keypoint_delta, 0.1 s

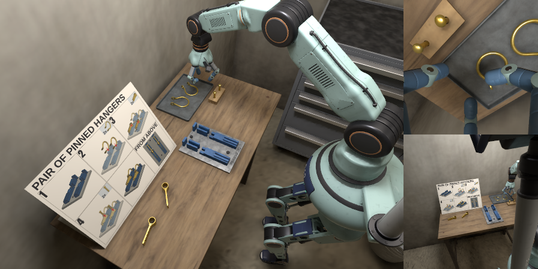R 1 783 882, 1 100 -1, -98 1 19, 47, tips 0 -39 141, 24 14 133, -24 14 133. Base. Camera 861, 0 80 60, 100 -1 0

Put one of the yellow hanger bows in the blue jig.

R487514510482500499512498504t500511491i495497499m505497499 B500500500
